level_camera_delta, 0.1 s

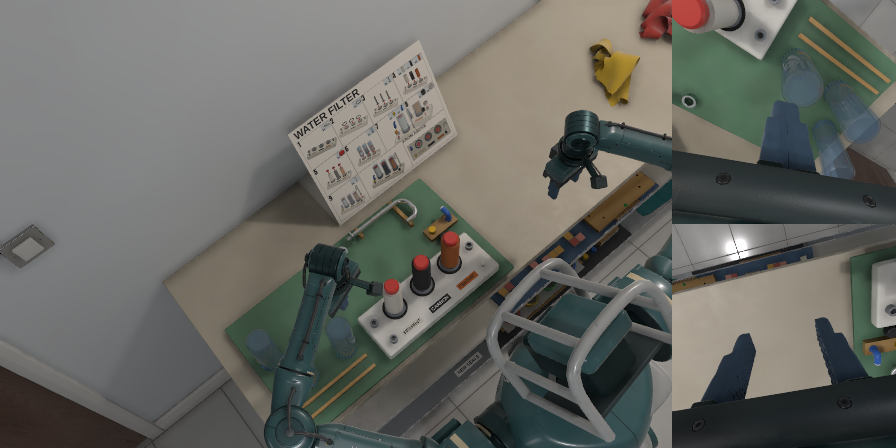R 327 1330 769, 0 100 0, -78 0 -62, 54. L -165 1315 510, 0 100 0, -51 0 -86, 0. Base. Camera 2393, -12 88 47, 99 13 0

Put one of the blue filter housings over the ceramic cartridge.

L495518495500510500538 B500500500
